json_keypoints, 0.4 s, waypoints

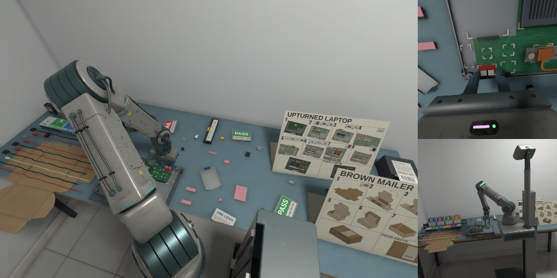R 268 -366 43, 0 0 -100, 100 1 0, 37. Base. Head -74 49. Camera -55 74 816, 18 -64 -75, -96 -27 0
{"arm": {"points": [268.3, -365.9, 163.1, 239.9, -366.2, 43.1, 297.1, -365.9, 43.2]}, "base": [0.0, 0.0, 0.000], "head": [-1.299, 0.850]}

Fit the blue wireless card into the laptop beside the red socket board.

{"arm": {"points": [232.1, -387.6, 180.9, 202.9, -386.9, 61.1, 259.8, -392.4, 60.8]}}
